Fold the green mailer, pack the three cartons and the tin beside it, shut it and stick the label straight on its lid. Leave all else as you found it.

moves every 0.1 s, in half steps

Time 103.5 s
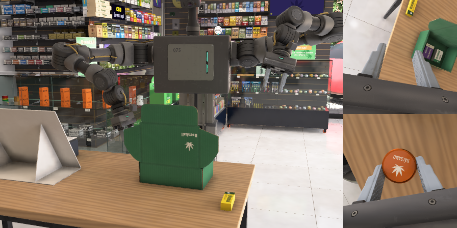C511 R460603627533593483454500411051e386511660 L589541575468585458405474518045e665484632

R559460424502572501500
R559466424500574500500
R559470424500572500500
R561476428498574499500e618462407
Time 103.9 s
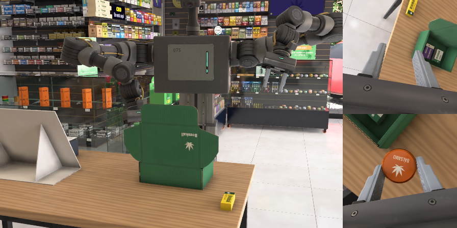C511 R473595610519593469414500448051e402505642 L589541575468585458405474518045e665484632

R561478431497574500500
R559486437497572500500
R560490435496572499500
R559498440496574499500
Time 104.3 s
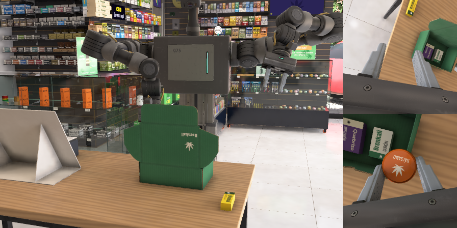C511 R485593597502593462400500495051e427499627 L589541575468585458405474518045e665485632

R558506441494572501500
R557522446494560501500
R553538455497546500500e611522477
R533558470497526500500e577534486
